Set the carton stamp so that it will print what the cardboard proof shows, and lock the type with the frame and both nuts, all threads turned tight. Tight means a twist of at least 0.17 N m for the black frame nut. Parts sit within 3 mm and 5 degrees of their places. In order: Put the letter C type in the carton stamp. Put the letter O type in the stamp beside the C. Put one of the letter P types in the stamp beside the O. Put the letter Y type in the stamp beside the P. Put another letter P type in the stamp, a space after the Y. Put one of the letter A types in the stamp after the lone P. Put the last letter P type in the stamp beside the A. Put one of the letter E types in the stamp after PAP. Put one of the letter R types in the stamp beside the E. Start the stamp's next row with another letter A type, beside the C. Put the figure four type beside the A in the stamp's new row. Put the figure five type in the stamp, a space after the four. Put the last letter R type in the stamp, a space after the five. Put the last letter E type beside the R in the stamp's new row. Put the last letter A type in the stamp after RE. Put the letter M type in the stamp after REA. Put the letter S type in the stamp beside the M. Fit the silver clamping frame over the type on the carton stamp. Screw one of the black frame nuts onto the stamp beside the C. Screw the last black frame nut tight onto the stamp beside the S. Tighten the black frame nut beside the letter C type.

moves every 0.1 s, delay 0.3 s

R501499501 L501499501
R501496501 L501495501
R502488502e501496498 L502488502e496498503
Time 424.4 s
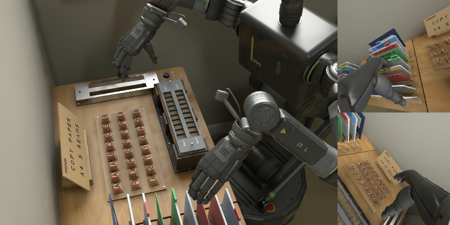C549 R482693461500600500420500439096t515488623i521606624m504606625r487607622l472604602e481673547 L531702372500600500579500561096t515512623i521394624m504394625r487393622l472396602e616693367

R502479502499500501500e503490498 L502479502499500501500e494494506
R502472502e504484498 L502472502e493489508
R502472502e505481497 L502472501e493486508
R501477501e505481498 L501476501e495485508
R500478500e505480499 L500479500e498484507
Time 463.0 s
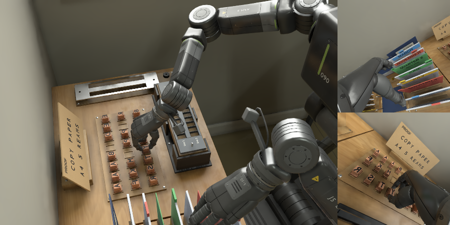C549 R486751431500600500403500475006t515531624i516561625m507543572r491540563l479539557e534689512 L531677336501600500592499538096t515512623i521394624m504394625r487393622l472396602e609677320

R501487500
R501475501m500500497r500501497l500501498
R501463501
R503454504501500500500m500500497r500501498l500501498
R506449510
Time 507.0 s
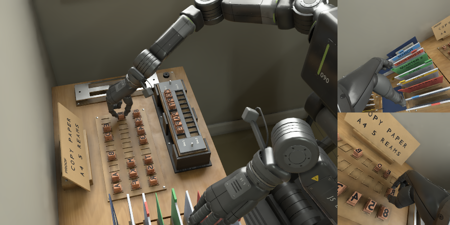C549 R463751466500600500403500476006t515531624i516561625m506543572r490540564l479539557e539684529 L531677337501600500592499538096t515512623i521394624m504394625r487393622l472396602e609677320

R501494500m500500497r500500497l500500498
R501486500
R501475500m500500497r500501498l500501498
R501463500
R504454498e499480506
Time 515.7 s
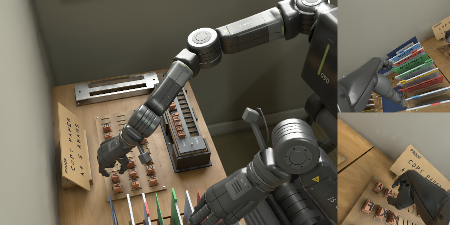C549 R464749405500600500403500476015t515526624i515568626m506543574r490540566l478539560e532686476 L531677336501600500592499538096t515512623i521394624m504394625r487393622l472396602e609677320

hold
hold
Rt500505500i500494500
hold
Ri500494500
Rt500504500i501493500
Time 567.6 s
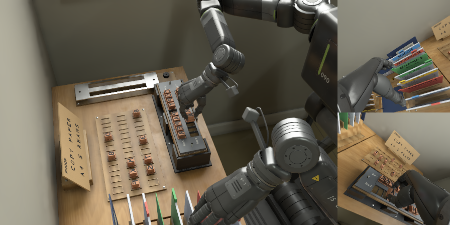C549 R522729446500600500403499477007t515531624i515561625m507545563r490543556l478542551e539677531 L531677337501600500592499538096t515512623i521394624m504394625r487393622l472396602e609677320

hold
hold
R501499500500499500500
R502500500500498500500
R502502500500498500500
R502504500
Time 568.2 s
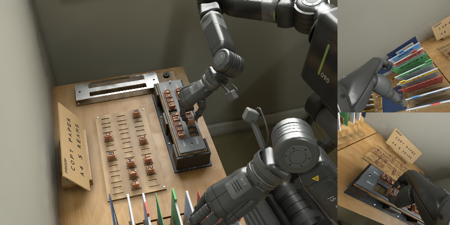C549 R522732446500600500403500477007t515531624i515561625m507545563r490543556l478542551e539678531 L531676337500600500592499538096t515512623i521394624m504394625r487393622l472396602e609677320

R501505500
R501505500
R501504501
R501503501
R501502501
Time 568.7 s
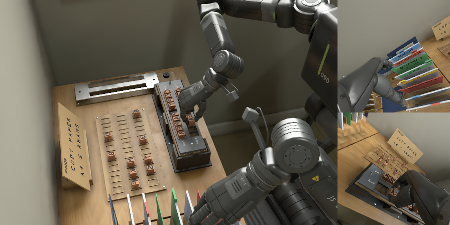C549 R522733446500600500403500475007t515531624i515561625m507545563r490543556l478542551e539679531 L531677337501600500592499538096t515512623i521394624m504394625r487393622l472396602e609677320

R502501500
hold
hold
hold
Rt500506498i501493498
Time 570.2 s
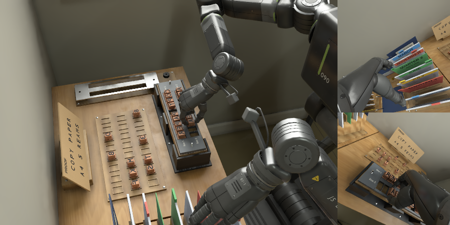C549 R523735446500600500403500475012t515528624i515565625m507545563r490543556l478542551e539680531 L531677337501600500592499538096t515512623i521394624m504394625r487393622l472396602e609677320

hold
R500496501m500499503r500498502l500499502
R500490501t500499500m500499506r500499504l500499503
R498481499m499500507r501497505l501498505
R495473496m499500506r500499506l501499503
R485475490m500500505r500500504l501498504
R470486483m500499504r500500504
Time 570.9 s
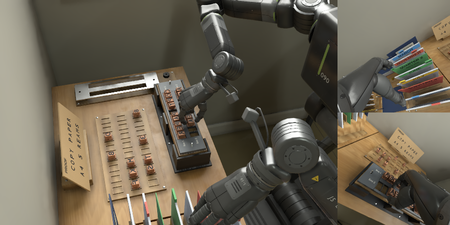C549 R522734446500600500403500475014t515527624i515568625m507544566r490541558l478541553e539679531 L531677337501600500592499538096t515512623i521394624m504394625r487393622l472396602e609677320

R459498477m500500502r500500502l501499503
R456504475m500500502r500500502
R455506474l500500501
R455507475r500500501
R455507475
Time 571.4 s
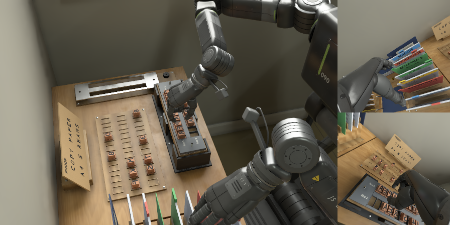C549 R512726440500600500403500475014t515527624i515568625m506543573r490540565l479539558e536676526 L531677337501600500592499538096t515512623i521394624m504394625r487393622l472396602e609677320

R455507475
R456510475
R460516477
R469523482
R481528489
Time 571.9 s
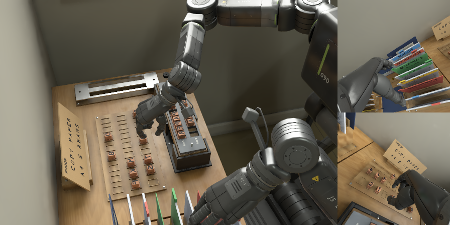C549 R489730426501600500403501475014t515527624i515568625m506543574r490540566l478539559e531678510 L531677337501600500592499538096t515512623i521394624m504394625r487393622l472396602e609677320

R491528495
R498523499
R500514500
R501507501
hold
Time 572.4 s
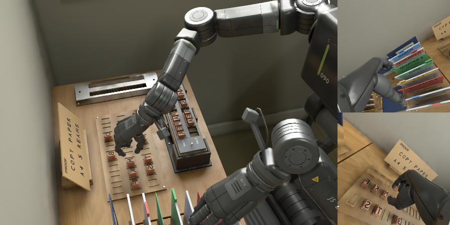C549 R475741418501600500403501475014t515527624i515568625m506543574r490540566l478539559e530682498 L531677336501600500592499538096t515512623i521394624m504394625r487393622l472396602e609677320

hold
hold
R500505500
R500511500
R501514500
R501511500
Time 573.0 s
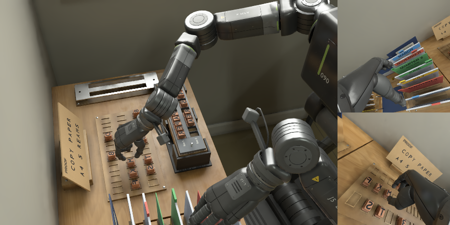C549 R475745418500600500403500475014t515527624i515568625m506543574r490540566l478539559e530684497 L531677336501600500592499538096t515512623i521394624m504394625r487393622l472396602e609677320

R501506500
hold
hold
hold
Rt500504500i500497500
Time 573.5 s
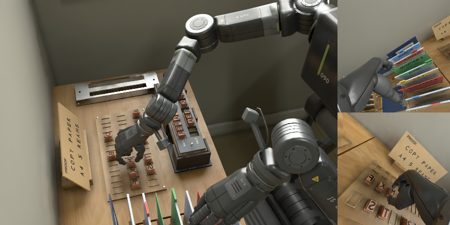C549 R475751418500600500403500475014t515527624i515568625m506543574r490540566l478539559e531687496 L531677336501600500592499538096t515512623i521394624m504394625r487393622l472396602e609677320

hold
Ri500497500
Rt500503500i500497500
Ri500497500
Rt500503500i500496500
Rt500501500i500499500
Rt501506498i501494498m500500498r500500499l500501499
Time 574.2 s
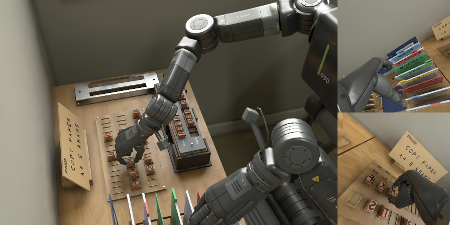C549 R475751418500600500403500475008t515531624i515565625m506543574r490540566l478539559e531687496 L531677336501600500592499538096t515512623i521394624m504394625r487393622l472396602e609677320

Rt501512496i502489496m500500497r500500497l501500497
Rt501513496i502487496m500500497l501501497
Rm500500497r500500497
Rm500500497r500500497l501501498
Rm500500497l500500498
Rm500500497r500500497l500500498
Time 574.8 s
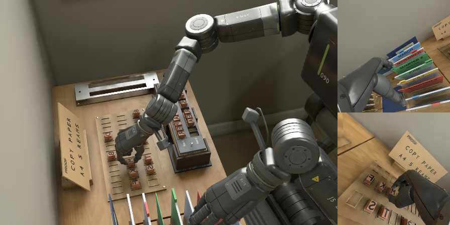C549 R475751418500600500403500475005t515533624i516562625m507544572r490540563l479539557e531687496 L531677336501600500592499538096t515512623i521394624m504394625r487393622l472396602e609677320

R501494501
R500486501m500500497r500501497l500501498
R500474501
R501462501m500500497r500501498l500501498
R506453503
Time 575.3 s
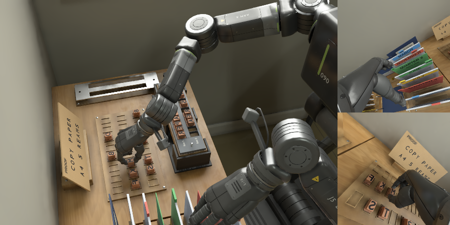C549 R475750418500600500403500475006t515532624i516562625m507544567r490540560l479540554e531687496 L531677336501600500592499538096t515512623i521394624m504394625r487393622l472396602e609677320

R513448507m500501498r499501499l500501499
R525454513
R538466518500501500500
R548481523r500501499
R553492525
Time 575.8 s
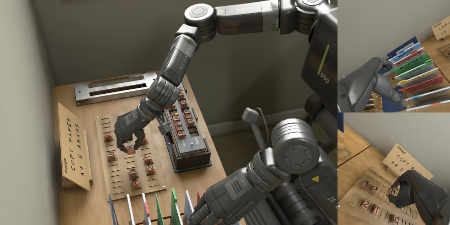C549 R477732419500600500403500475006t515532624i516562625m507544564r490541557l478541552e529678500 L531677336501600500592499538096t515512623i521394624m504394625r487393622l472396602e609677320

R554498525501501499500
R555501525
R554501524
R552502524
R544507520
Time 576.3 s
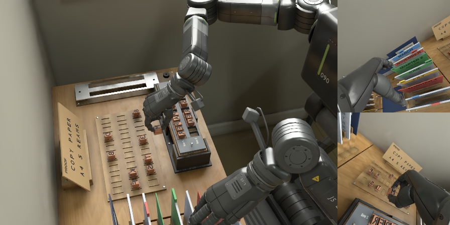C549 R499722430499600500403499476006t515532624i516562625m507545563r490543556l478542551e532674515 L531676337501600500592499538096t515512623i521394624m504394625r487393622l472396602e609677320

R532517514
R519522506
R508521502
R503514500
hold
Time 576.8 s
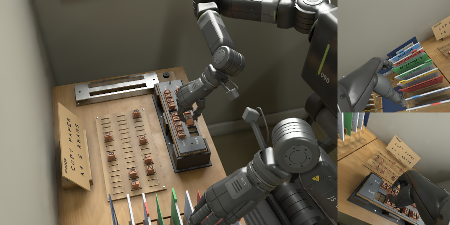C549 R522725440499600500403499477006t515532624i516562625m507545563r490543556l478542551e535676525 L531676337500600500592499538096t515512623i521394624m504394625r487393622l472396602e609677320

hold
hold
Rt502513496
hold
R501500500
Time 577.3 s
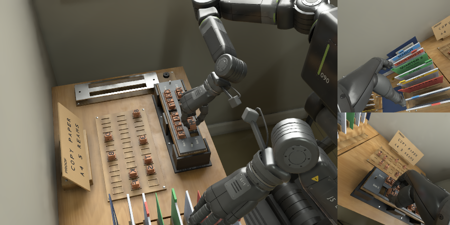C549 R523732441500600500403500477006t515532624i516562625m507545563r490543556l478542551e536679525 L531677337501600500592499538096t515512623i521394624m504394625r487393622l472396602e609677320

R502501500
R502502500
R501503500
R501504500
R501505500
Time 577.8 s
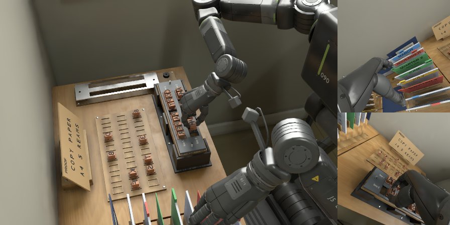C549 R524732440500600500403500477006t515533624i516562625m507545563r490543556l478542551e536680525 L531677336501600500592499538096t515512623i521394624m504394625r487393622l472396602e609677320

R501505500
R501504500
hold
R502501501
hold
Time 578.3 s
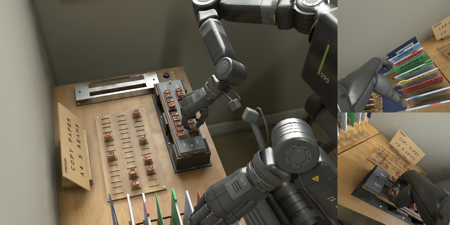C549 R524735440500600500403500477006t515533624i516562625m507545563r490543556l478542551e536681525 L531677337501600500592499538096t515512623i521394624m504394625r487393622l472396602e609677320

hold
Rt502509497i501491497
Rt500503499i500497499
R501500500t500499500i500501500
Rt500499500i500501500
Rt500498500i500501500
Rt500498500i500502500
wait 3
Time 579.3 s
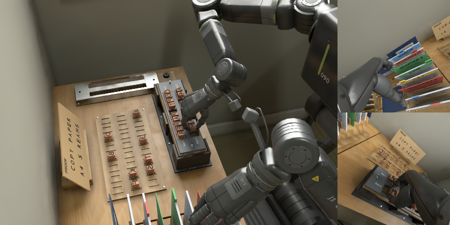C549 R524735440500600500403500477010t515530624i515565625m507545563r490543556l478542551e536681525 L531677336501600500592499538096t515512623i521394624m504394625r487393622l472396602e609677320

R500499501
R500498500i501501500
R500493500
R500486500t500499500i500501500m500500502r500499501l500499501
R497477498t500498500m500499505r500497503l500500503
R492473493t500497501m500498507r500498506l500499504
R480481483m500499507
R469493473m500500503r500500503l501497504
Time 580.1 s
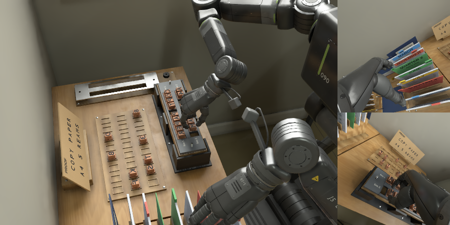C549 R524732440500600500403500477012t515529624i516567625m507545564r490542557l478541552e536680525 L531677337501600500592499538096t515512623i521394624m504394625r487393622l472396602e609677320

R462503468i499501500m500500502r500500502l501498503
R460507466499499500500m499500502r500500502l501499503
R460509467r500500502
R461510467m500500502r500500502l500500502
R464515469500499501500m500501502r500500502
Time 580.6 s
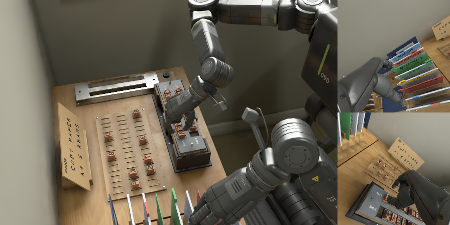C549 R510727429501600501403501477014t515526625i515567625m507543572r490540563l479539558e532677516 L531677336501600500592499538096t515512623i521394624m504394625r487393622l472396602e609677320

R469520473m500501501
R479526481
R489528489
R496526496
R499519499
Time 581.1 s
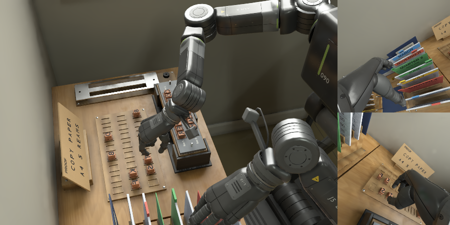C549 R493735413501600501403501475015t515526625i515568625m506544574r490540566l478539560e529680499 L531677336501600500592499538096t515512623i521394624m504394625r487393622l472396602e609677320

R501511501
hold
hold
hold
R500506501
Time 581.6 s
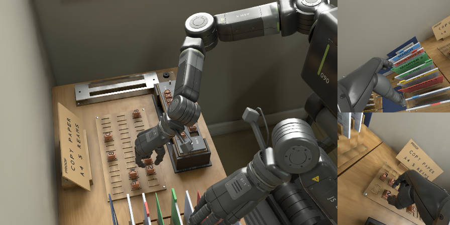C549 R491745411500600500403500475015t515526625i515568625m506544574r490540566l478539560e530685495 L531677336500600500592499538096t515512623i521394624m504394625r487393622l472396602e609677320

R500512502499500501500
R501515501
R501511501
R501506500
hold
hold
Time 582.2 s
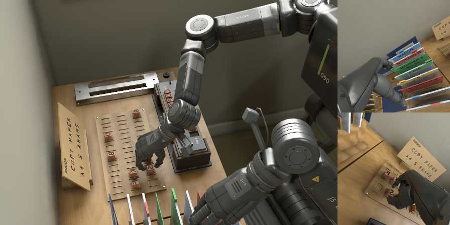C549 R491750412500600500403499475015t515526625i515568625m506544574r490540566l478539560e531687495 L531677336501600500592499538096t515512623i521394624m504394625r487393622l472396602e609677320

hold
Rt501506500i500497501
hold
Ri500495500
Rt500505500i501493500
Rt499500500i501493500
Rt500503499i500496499
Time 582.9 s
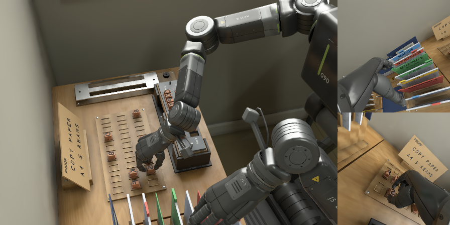C549 R491751411499600500403499475010t515530625i515566626m506544574r490540566l478539560e531688495 L531677336501600500592499538096t515512623i521394624m504394625r487393622l472396602e609677320

Rt501509497i501492497m500500498r500500498l501501498
Rt502516495i502488495m500500497r500500497
Rt502516495i502487495m500500497l501500497
Rt502516495i502486495m500500497r500500497l501500497
Rm500500497r500500497
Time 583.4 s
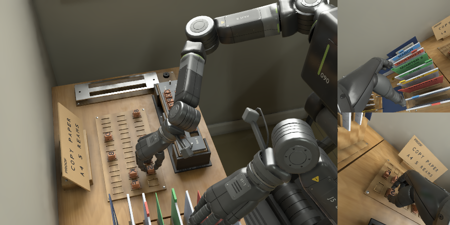C549 R491751411499600500403499475007t515531625i515562626m506544574r490540566l479539559e531688495 L531677336501600500592499538096t515512623i521394624m504394625r487393622l472396602e609677320

Rm500500497r500500497l500500498
R500495501m500500497r500500497l500500498
R500487501
R500474501m500500497r500501497l500501498
R501461501
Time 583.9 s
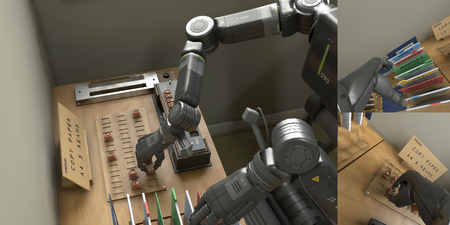C549 R491751411499600500403499475005t515533624i515562625m506544569r490540561l479540555e531688495 L531677336501600500592499538096t515512623i521394624m504394625r487393622l472396602e609677320

R505452504m500500497l500501498
R512448509
R522454517500501499500m500501498r500501499l500501499
R534467525
R543481531
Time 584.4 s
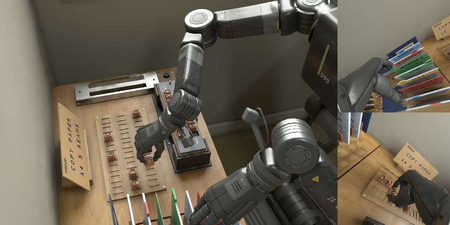C549 R491737412499600499403499475006t515533624i515562625m506544565r490541557l479541552e529682497 L531677336501600500592499538096t515512623i521394624m504394625r487393622l472396602e609677320

R548492534501501499500r499502499
R548498533
R548501533
R541507527
R529517519
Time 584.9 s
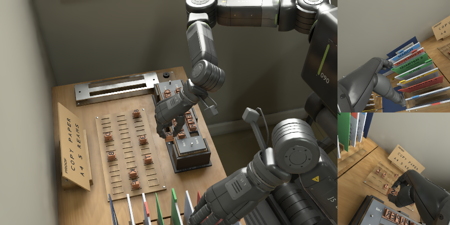C549 R507722424499600499403499477006t515533624i515562625m506545563r490542556l478541551e530675510 L531677336501600500592499538096t515512623i521394624m504394625r487393622l472396602e609677320

R517523510
R508522504
R503514500
hold
R501501500
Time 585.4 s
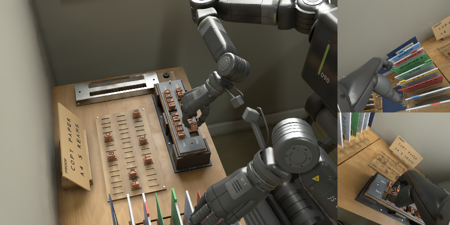C549 R524728436500600500403500477006t515533624i515562625m506545563r490543556l478542551e534678520 L531676337501600500592499538096t515512623i521394624m504394625r487393622l472396602e609677320

hold
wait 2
R501500500
R501501500
R501502500500499500500
R501503500
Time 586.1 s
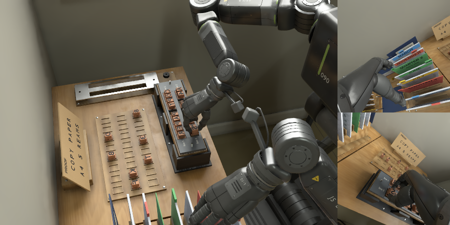C549 R525732436500600500403500477006t515533624i515562625m506545563r490543556l478542551e534680520 L531676337501600500592499538096t515512623i521394624m504394625r487393622l472396602e609677320

R501504501
R501505501
R501504501
R501503500
R501502500
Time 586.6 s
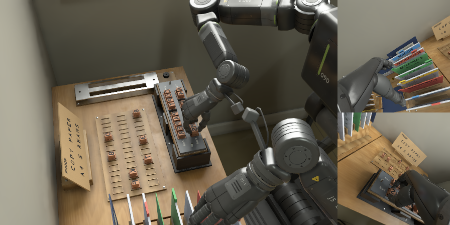C549 R525733435501600500403501476006t515533624i515562625m506545563r490543556l478542551e534681520 L531677336501600500592499538096t515512623i521394624m504394625r487393622l472396602e609677320

hold
R502500501
hold
hold
hold
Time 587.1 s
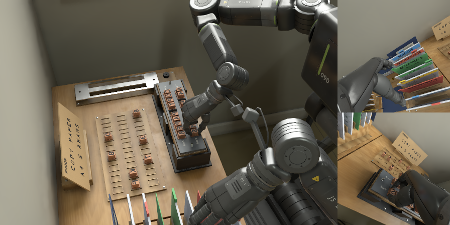C549 R525735436500600500403500476006t515533624i515562625m506545563r490543556l478542551e534682520 L531676336500600500592499538096t515512623i521394624m504394625r487393622l472396602e609677320

Rt501508498i501493498
Rt500499500i500499500
R500500500i500501500
Rt500498500i500501500
Rt500498500i500502500
Rt500498500i500503500
Rt500497500i500504500
Ri500504500
Ri499504500
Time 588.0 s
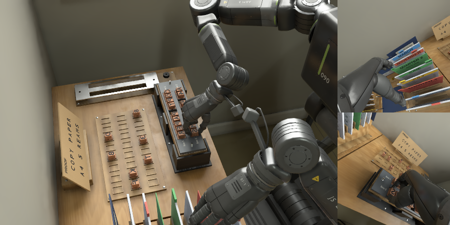C549 R525735436501600500403501476010t515530624i515564625m506545563r490543556l478542551e534682520 L531677336501600500592499538096t515512623i521394624m504394625r487393622l472396602e609677320

hold
Ri499503500
hold
R500497501i500503501
R500492501
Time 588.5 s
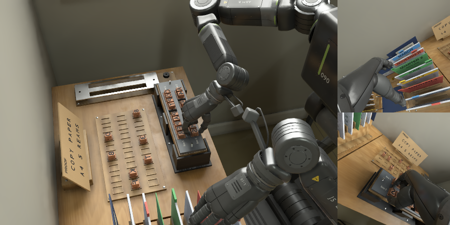C549 R525735435501600500403501476014t515527624i515567625m506545563r490543556l478542551e534682520 L531677336501600500592499538096t515512623i521394624m504394625r487393622l472396602e609677320

R500485501
R499477502t500499500i500498500m500499503r500498502l500499502
R493474508m500499506r500499504l501497503
R484478518r501497505l501498505
R475485527500504500500m500500503r500499506
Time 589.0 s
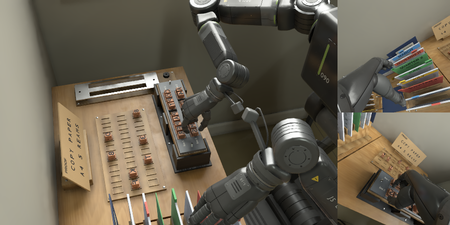C549 R525732436501600500403501476015t515527624i515570626m506545563r490543556l478542551e534680520 L531677336501600500592499538096t515512623i521394624m504394625r487393622l472396602e609677320

R470493532500512500500m500500502r500500504
R468498534500518501500m500500502r500501503l500500502
R467500534500521501500m500500502r500500502
R468500533500521500500m500500502r500500502l500500502
R468500533500520500500m500500502
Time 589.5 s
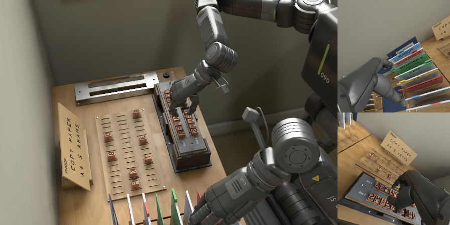C549 R514724446501600500401501486015t515526624i515568626m507544569r490541563l479539557e537675529 L531676337500600500592499538096t515512623i521394624m504394625r487393622l472396602e609677320

R468500534500520500500m500500502r500500501
R468500534500521501500m500500502l501500501
R468500533500521501500m500500502
R468500533500520501500
R468500533500520500500
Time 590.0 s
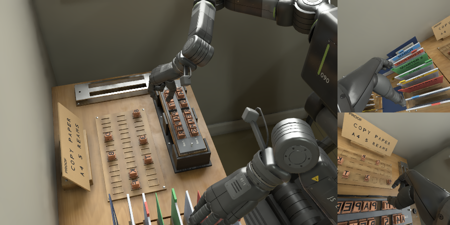C549 R497725463501600500402501521014t515526624i515568626m507544572r490541566l478539559e540674535 L531677337501600500592499538096t515512623i521394624m504394625r487393622l472396602e609677320

R468499533500520500500
R468499533500521501500
R469499533501521501500
R469500533501520500500
R468500532500520500500
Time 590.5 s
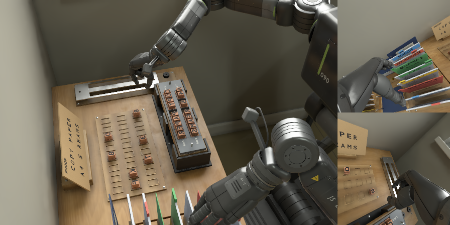C549 R480725479500600499416501554014t515526624i515568626m507544574r490541566l479539560e541674536 L531676337501600500592499538096t515512623i521394624m504394625r487393622l472396602e609677320

R468502533500520501500
R469505532500520501500
R473512528501520501500
R480521521501521501500
R488528512501521501500
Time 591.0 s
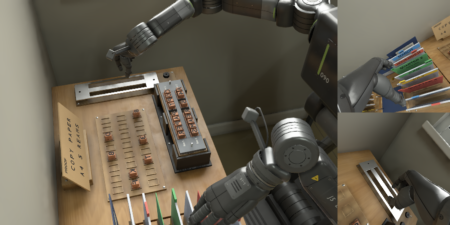C549 R464727496500600499440501580014t515526624i515568626m507544574r490541566l479539560e538674531 L531676337501600500592499538096t515512623i521394624m504394625r487393622l472396602e609677320

R495528506500520500500
R499524501500516500500
R501518500
R501511499
hold
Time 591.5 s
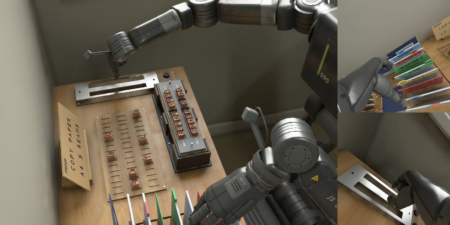C549 R456738504500600499471501596014t515526624i515568626m507544574r490541566l479539560e533679518 L531677337501600500592499538096t515512623i521394624m504394625r487393622l472396602e609677320

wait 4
R501498499
hold
hold
hold
Rt500498500i500502500m499500501
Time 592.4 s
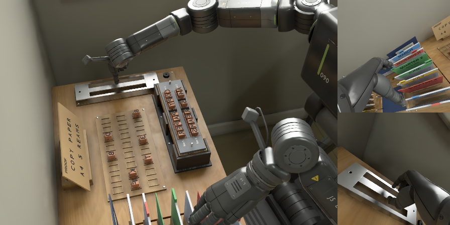C549 R455743503500600500475500597014t515526624i515568626m507544574r490541566l479539560e532681514 L531677337501600500592499538096t515512623i521394624m504394625r487393622l472396602e609677320

Rt500491502i500511502m499501512r500500503l500499501
Rt500477502i501523502m498509532r499501525l501498514
Rt500468500i504531499m498538547r496526551l499509538
Rt500471496i505525496m497559537r496552551l495541546
Rt500482497i505515497m500552518r498563528l491562528
Rt500492498m500528502l494551506
Rm501510499r501519498l498528494
